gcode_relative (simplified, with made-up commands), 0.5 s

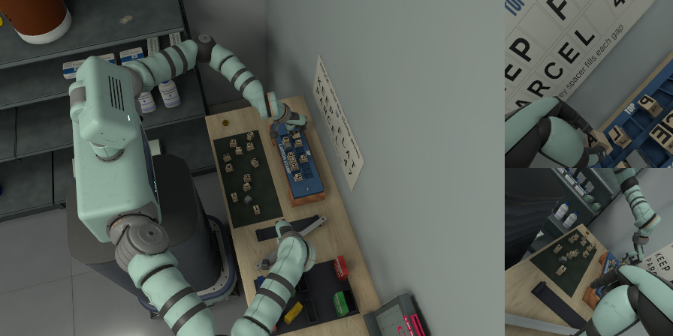R 398 -234 178, 0 0 -100, 9 100 0, 60, tips 13 -11 103, 13 88 104, 5 36 63. L 556 132 115, 0 1 -100, -100 1 0, 7, tips 13 -25 104, 13 -52 105, 6 -37 53. Base. Camera 276 -570 1321, 7 45 -89, 97 -24 -4

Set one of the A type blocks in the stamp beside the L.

T1 G91 G1 X0.0 Y0.0 Z0.0 A0.0 B0.0 C0.0 S60.1
T2 G91 G1 X3.6 Y0.8 Z-1.6 A0.0 B0.0 C0.0 S0.0
